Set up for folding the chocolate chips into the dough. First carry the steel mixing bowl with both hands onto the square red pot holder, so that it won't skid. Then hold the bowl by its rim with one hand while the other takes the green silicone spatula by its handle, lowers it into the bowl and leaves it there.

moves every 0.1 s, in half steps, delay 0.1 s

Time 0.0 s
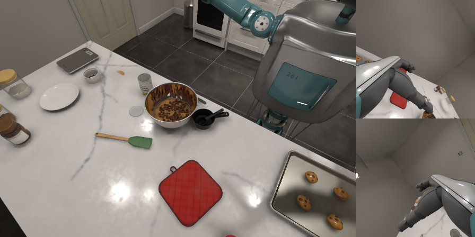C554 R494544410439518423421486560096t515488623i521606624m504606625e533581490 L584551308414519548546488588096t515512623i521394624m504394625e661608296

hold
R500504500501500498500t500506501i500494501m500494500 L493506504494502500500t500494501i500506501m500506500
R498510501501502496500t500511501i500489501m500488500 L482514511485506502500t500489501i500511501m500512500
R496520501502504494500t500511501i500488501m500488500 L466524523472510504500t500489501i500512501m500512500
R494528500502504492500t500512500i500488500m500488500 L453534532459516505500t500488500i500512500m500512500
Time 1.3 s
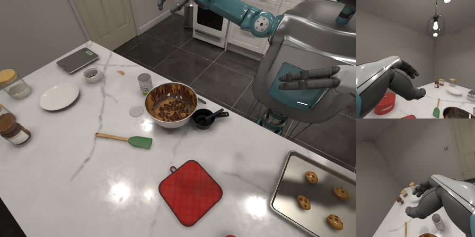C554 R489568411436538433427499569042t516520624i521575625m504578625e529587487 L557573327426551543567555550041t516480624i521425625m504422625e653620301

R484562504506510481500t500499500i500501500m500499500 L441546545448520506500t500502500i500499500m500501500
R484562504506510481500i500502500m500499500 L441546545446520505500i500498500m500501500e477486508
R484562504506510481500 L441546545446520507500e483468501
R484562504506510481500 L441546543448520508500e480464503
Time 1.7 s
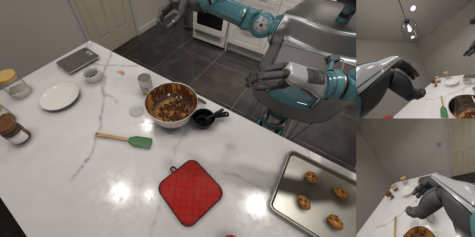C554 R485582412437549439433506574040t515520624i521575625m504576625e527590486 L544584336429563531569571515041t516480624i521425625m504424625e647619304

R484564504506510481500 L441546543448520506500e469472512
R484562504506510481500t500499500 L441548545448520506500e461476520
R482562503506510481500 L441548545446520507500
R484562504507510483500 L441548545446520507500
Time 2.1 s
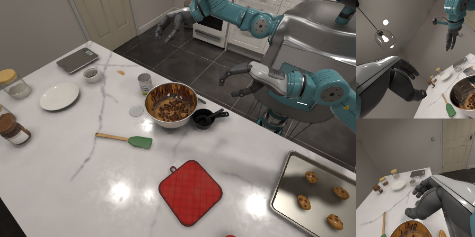C554 R482596413441560446440512579043t515518624i521576625m504576625e526593484 L531594345429569516565572476044t515483624i521424625m504424625e641613306

R485558502505510483500 L441548545448520506500
R485554502504508485500 L441548545448520506500
R489546503504506487500 L443548546448520508500e455460539
R491538502503506488500 L445548544448520508500e457450541
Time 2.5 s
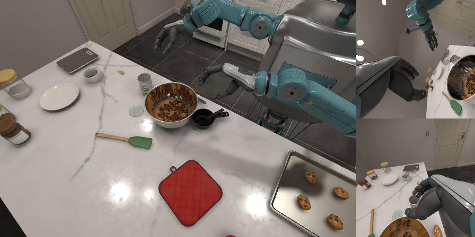C554 R479608414445569452447516583044t515518624i521576625m504576625e526591484 L519605354428569500556559441044t515483624i521424625m504424625e631607313

R493528502503506490500 L454540535455516505500e460458543
R496520501502504492500 L466530525468512503500e470474537
R496512501 L479516515480508503500e483486524
L492508506
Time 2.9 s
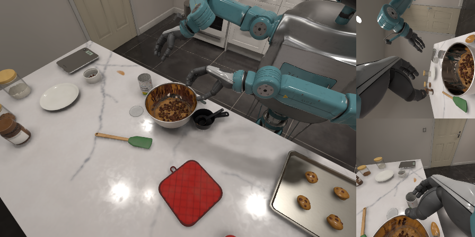C554 R478614414448573456451517586044t515518624i521576625m504576625e526588483 L509612360425565489547541421044t515483624i521424625m504424625e623599322

hold
hold
hold
R501506498 L498504499e498518501
R501518498e495526496 L498518499e494552500
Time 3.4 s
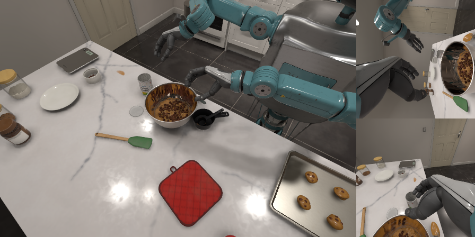C554 R478614414448573456451517586044t515518624i521576625m504576625e525589483 L509613361424564488546539420044t515483624i521424625m504424625e622598323

R499536498e492558493 L499538498e490580499
R497550497e486586490 L499552498e490592499
R496552499e485600487 L498552499e490584499
R500546500e484602483 L500546500e492572498
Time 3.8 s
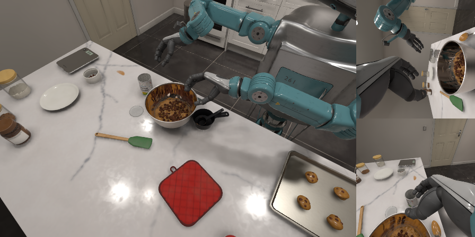C554 R477622413448573456451517585044t515518624i521576625m504576625e524600482 L509620360424564488546539420044t515483624i521424625m504424625e621613323

R502540501e489580486 L500540500e491562495
R500536500e495556494 L500542500e491562495
R498526499498500501500e498540499 L500538500e490560497
R499532502500500500500e499536502 L500534500e490558497
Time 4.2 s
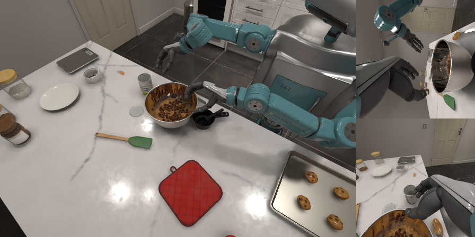C554 R477631413448573456451517585044t515518624i521576625m504576625e521617479 L509630360424564488546539420044t515483624i521424625m504424625e619627322

R503538503e500534500 L501526502e488554497
R501524502e498526499 L501516502e490542499
L501502502e493520502
hold
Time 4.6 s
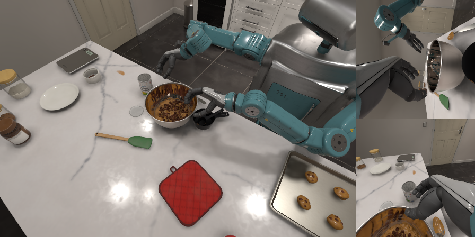C554 R477637414448573456451517585044t515518624i521576625m504576625e521625479 L509636360424564488546539420044t515483624i521424625m504424625e617639322

R502498501
hold
Lt500499500
R496506499494498498500t500505500i500495500m500495500 L498508499t500495500i500505500m500505500
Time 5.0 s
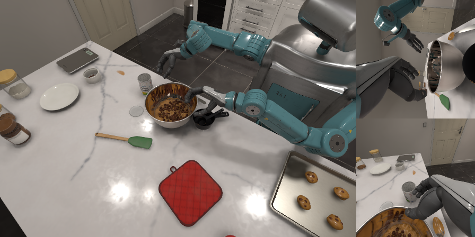C554 R478637414448573456451517585044t515518624i521576625m504576625e521625479 L509635361424564488546539420044t515483624i521424625m504424625e616639322

R490514497487496496500 L492520498e504494495
R484522497479494494500 L487534496e502490492
R480526496472492490500t500504500i500496500m500496500 L483546495t500496500i500504500m500504500e502494494
R479534492472492490500t500508498i500494499m500497499 L482550497t500496500m500501500e500498500
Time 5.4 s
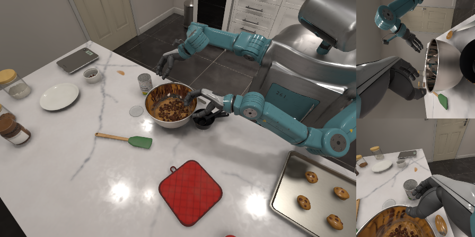C554 R476639413451570448449526582035t515522624i521572625m504572625e523629482 L507639360424564488546539420035t515479624i521428625m504428625e617638321

R483542487477494493500t500501500i500498500m500498500 L484544499t501484497i500510498m500505499e497494503
R488546484487496496500t500506499i500496499m500498499 L485540500t500499500i500501500m500501500e497492503
R492546485t501514497i500491498m500495499 L485538500t500490498i500507499m500505499e494494507
R494542484t500501500i500499500m500499500 L485534502t499507501i500495501m500499500e493496508
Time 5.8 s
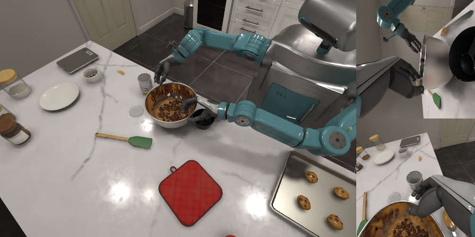C554 R473647410458563435448542574027t515526624i521568625m504569625e527636485 L504648360424564488546539420020t516469623i521435624m504432625e616637321

R496536486t500494501i500504501m500502501 L489530503m500498501e493498508
R498524491 L493520502i500495501m500497501
Rm500502501
L500502500
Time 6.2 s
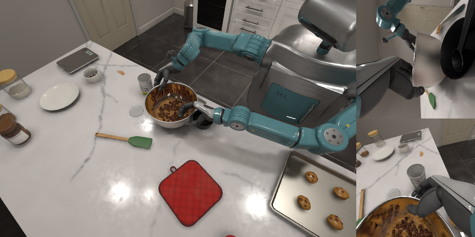C554 R472655407458563435448542574027t515526624i521568625m504569625e527636485 L501655360424564488546539420028t515474624i521431625m504431625e615637323

R500500500t500500501 Li500501500m500501500
Rt500504500i500496500m500495500 Lt500496501i500505500m500505500
Li500505500
Rt500505500i500496500m500495500 Lt500496500i500505500m500505500
Rt500504500i500496500m500495500 Lt500494500i500506500m500505500
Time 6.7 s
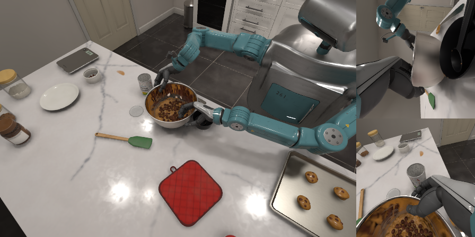C554 R472655407458563435448542574025t515527624i521566625m504566625e527636485 L501655360424564488546539420024t515473625i521434626m504434625e615637323

Ri500496500m500495500 Li500505500m500505500
Rt500504500i500496500m500495500 Lt500496500i500506500m500505500
Ri500496500m500495500 Lt500495500i500506500m500505500
Rt500504500i500496500m500495500 Lt500495500i500506500m500505500
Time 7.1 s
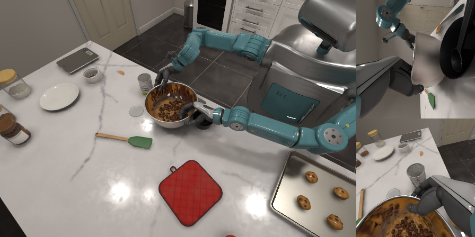C554 R472655407458563435448542574016t516531624i521562625m504560625e527636485 L501655360424564488546539420013t515468625i521440626m504440625e615637323

Rt500504500i500495500m500499499 Lt500495500i500506500m500505500
Rt499504500i500495500m500500499 Lt500495500i500506500m500505500
Rt499504500i500495500 Lt500495500m500501500
Rt500504500i500495500 Lt500498499m500502499
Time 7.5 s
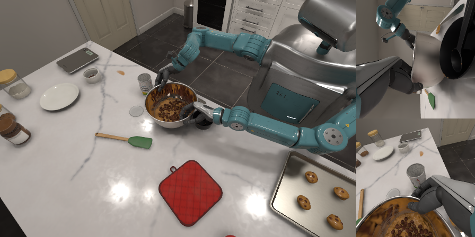C554 R472655407458563435448542574008t516535624i521557625m504559625e527636485 L501655360424564488546539420002t515463625i521447626m504445626e615637323

Rt500504500i500500499 Lt502483493i499511495m500506496
Rt500504500i500500499 Lt504471486i498520490m500511494
Rt500504500 Li498517491
Rt501508497i499493498m500497499 Li498517491
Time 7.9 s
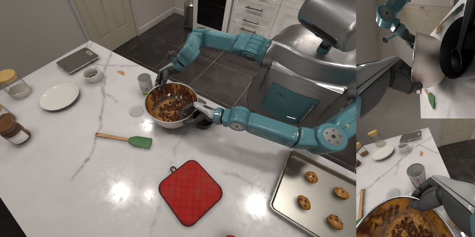C554 R472655407458563435448542574003t515539624i521555625m504559625e527636485 L501655360424564488546539420000t515461624i521450625m504446625e615637323

Rt503521490i499483494m500493497 Lt505470485i498519490m502512494
Rt505533481i498475488m501488494 Lt505467482i498522488m502513493
Rt505534480i498475487m501488494 Lt506464480i497524487m502514493
Rt505534480i496475487 Lt505467483i497522489m500513494
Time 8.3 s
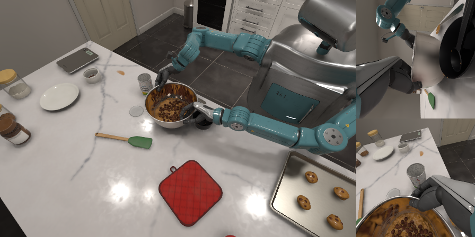C554 R472655407458563435448542574000t515542624i523553625m504557624e527636485 L501655360424564488546539420000t515460624i521450625m505446625e615637323

Lt504474488i498517492m499510496
hold
hold
R500490500 L499490502
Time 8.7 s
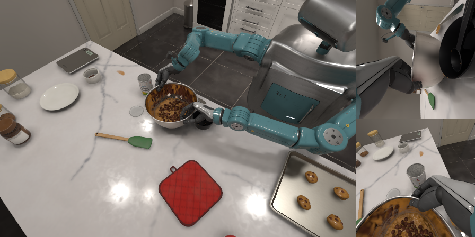C554 R472655407458563435448542574000t515542623i521552625m505557624e527636485 L501655360424564488546539420000t514460624i522450625m505446625e615637323

R500476500 L499476502e497470495
R501458498 L500458500t505471486i497518491m500510494e498448491
R503444497 L503444497t506468483i497520489m500511493e498436491
R504438485 L507438490500498500500t507465481i497522488m500513493e503434488
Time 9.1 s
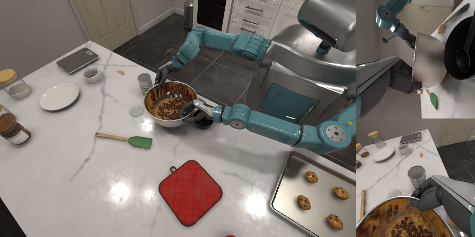C554 R471651407458563435448542574000t513543623i522553625m505557624e526634484 L501651360424564488546539420000t514460624i522450625m505446626e615631322

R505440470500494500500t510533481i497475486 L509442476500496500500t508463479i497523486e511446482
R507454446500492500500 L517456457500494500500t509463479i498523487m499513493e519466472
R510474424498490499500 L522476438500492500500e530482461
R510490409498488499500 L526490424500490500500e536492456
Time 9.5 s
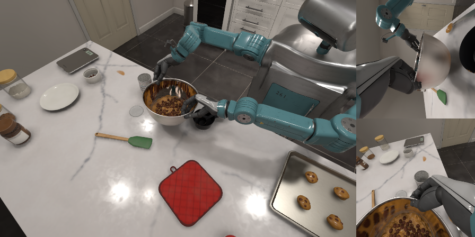C554 R472640401460564434446542573000t512543623i522553625m505557624e521625479 L503640355425564486548539421000t512460624i521451625m505447625e617620318

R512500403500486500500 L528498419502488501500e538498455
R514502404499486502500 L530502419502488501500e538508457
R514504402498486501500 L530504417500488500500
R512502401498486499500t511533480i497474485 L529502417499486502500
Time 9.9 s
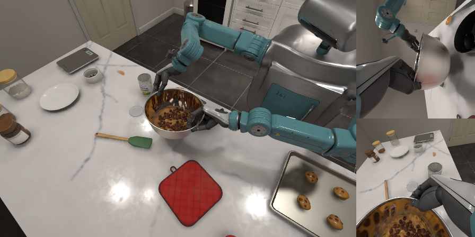C554 R474639382465564431440541569000t512543623i522553625m505557624e516610467 L509639338426565480554539425000t511461624i520451625m501447625e625620309

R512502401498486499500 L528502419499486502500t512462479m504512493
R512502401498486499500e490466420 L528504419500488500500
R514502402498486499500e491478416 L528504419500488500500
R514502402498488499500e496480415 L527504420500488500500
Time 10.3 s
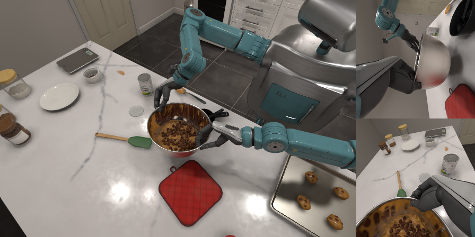C554 R476640361472564428435542563000t513543623i521553625m505557624e513600451 L515640321428564473561539430000t513460624i521451625m505447625e634621302

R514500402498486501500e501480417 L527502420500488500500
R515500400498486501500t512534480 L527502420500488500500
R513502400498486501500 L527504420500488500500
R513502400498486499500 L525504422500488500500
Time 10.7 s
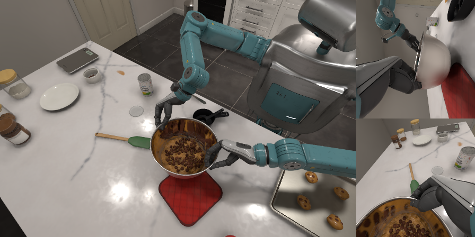C554 R479641340478564426430542557000t513543623i521553625m505557624e513596433 L521641303431564467567539436000t513460624i521451625m506447625e641623297

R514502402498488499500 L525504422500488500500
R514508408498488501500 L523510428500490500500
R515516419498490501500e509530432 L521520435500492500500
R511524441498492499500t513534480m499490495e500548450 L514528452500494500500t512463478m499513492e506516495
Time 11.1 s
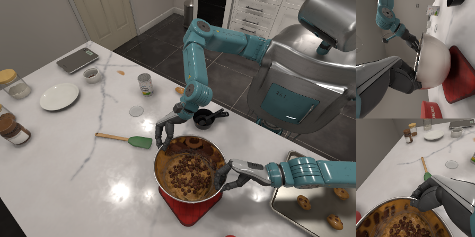C554 R481643320484564425425542551000t513543623i521553625m505557624e517596415 L526642287434565462572539442000t513460624i521451625m506447625e646625294

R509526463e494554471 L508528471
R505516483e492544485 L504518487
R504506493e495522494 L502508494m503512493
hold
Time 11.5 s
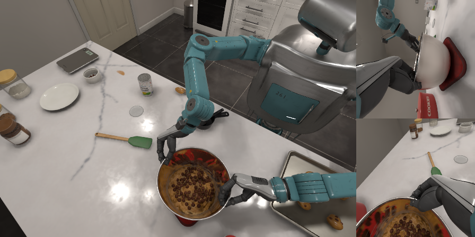C554 R483648312486564424424542549000t513543623i521553625m504557624e516606407 L529648279435565460573539444000t513461624i520451625m501447625e648629294

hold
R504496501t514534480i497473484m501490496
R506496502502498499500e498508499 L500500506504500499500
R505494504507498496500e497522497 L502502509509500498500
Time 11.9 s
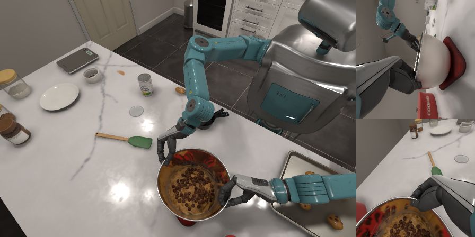C554 R483648311486564424424542549000t513543623i521553625m504557624e516606407 L529648279435565460573539444000t514460624i521451625m505447625e647629294

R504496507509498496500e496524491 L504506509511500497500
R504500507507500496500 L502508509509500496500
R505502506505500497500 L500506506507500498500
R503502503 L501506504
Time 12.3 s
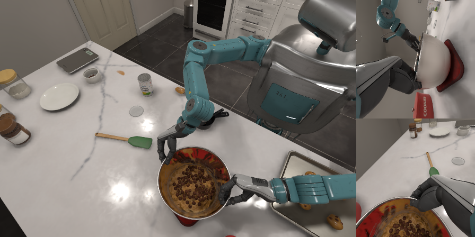C554 R484649313488569428425541552000t514542623i522552625m505557624e515610406 L529649280437569464574541447000t514460624i521451625m505447625e647629294

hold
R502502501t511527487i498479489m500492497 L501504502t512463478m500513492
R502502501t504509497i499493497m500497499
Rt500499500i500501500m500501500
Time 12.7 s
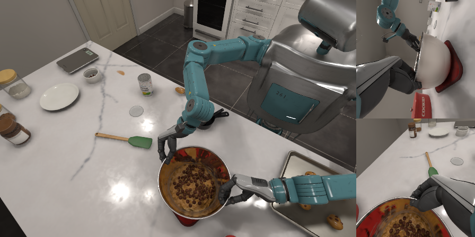C554 R484649313488570429425540552000t514542623i521552625m505557624e516610406 L529650281437569465574541447000t514460624i521451625m505447625e648630294

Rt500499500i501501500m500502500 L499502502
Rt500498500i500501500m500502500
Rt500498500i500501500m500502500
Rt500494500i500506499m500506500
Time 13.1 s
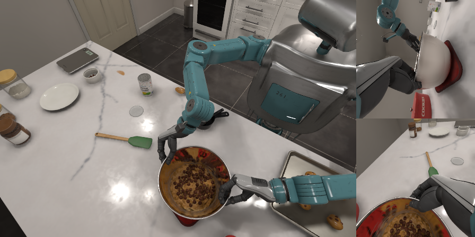C554 R484649313488569429425541552002t514540624i522556626m504559625e515610406 L529650281437569465574541447000t514460624i521451625m506447625e647630294

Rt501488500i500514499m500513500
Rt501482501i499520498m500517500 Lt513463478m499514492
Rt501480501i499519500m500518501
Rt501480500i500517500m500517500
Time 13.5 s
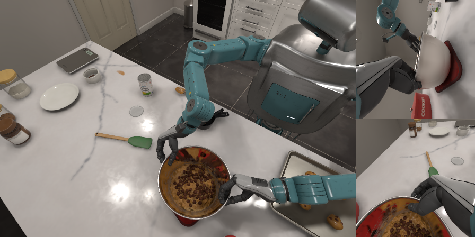C554 R484650313489569429425541552024t514530624i522568625m504570625e515610406 L530650281437569465574541447000t514460623i521450625m506447625e647630294

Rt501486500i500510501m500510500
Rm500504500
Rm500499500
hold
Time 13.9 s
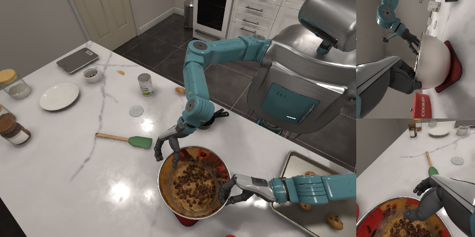C554 R484650313489569429425541552059t515511624i521584625m504586625e515610406 L530650281437569465574541447000t514460623i521450625m507447625e647630294

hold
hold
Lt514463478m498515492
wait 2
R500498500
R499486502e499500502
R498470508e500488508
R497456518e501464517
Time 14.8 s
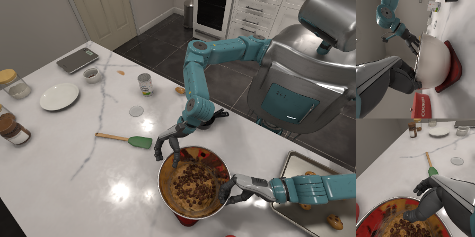C554 R484648313489569429425541552060t515509624i521584625m504584625e515610406 L530650281437569465574541447000t514460624i521450625m507447625e647630294

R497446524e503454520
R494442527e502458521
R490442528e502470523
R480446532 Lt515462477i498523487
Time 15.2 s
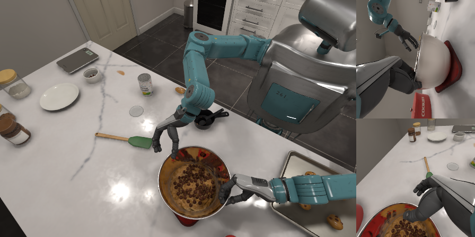C554 R483638318488569429425541552060t515509624i521584625m504584625e516602410 L530650281437569465574541447000t514460624i521450625m507447625e647630294

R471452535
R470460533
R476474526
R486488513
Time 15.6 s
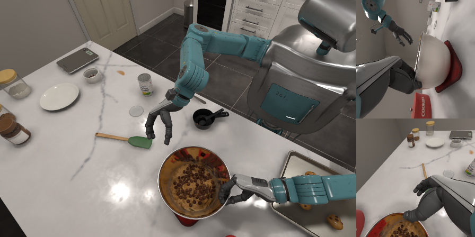C554 R478627325489569429425541552060t515509624i521584625m504584625e515598416 L530650281437569465574541447000t515460624i521450625m507447625e648630294

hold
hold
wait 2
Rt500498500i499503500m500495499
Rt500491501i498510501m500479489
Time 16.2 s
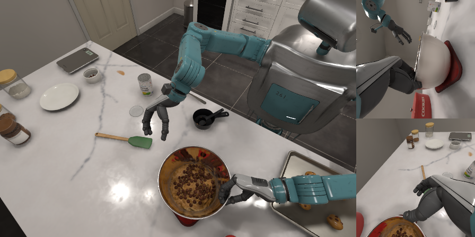C554 R476626326488569429425541552060t515509624i521584625m504584625e515598417 L530650281437569465574541447000t515460624i521450625m507447625e647630294

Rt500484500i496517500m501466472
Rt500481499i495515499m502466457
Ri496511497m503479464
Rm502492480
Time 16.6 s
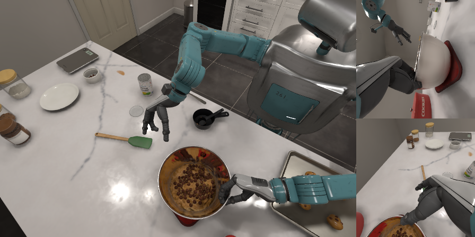C554 R477626326488569429425541552066t515495625i517601626m505551599e515598417 L530650281437569465574541447000t515460624i521450625m507447625e647630294

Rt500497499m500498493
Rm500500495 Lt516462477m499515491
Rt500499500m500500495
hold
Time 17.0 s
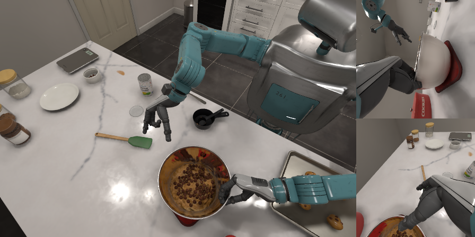C554 R477626326488569429425541552069t515488623i515602625m507543578e515598417 L530650281437569465574541447000t515460624i521450625m506447625e647630294

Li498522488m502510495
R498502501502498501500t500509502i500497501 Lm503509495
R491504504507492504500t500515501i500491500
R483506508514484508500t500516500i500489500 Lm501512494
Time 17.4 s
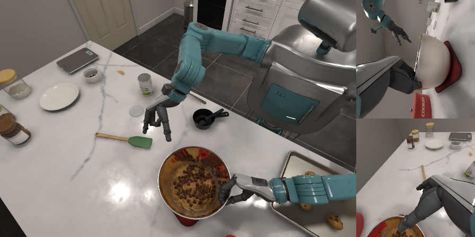C554 R476626326489570429424540552069t515489623i515601625m507543574e515598417 L530650281437569465574541447000t515460624i521450625m503446625e647630294

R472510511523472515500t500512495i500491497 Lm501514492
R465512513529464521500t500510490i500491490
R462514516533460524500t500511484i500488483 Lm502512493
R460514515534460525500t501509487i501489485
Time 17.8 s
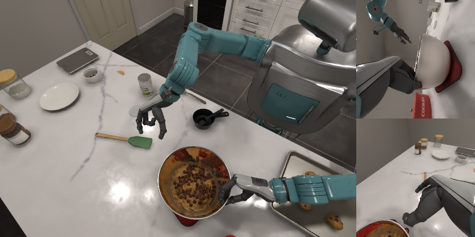C554 R471628329493579439412524541043t515507620i515587623m507543574e515598417 L530650281437569465574541447000t515460624i521450625m504446625e647630294

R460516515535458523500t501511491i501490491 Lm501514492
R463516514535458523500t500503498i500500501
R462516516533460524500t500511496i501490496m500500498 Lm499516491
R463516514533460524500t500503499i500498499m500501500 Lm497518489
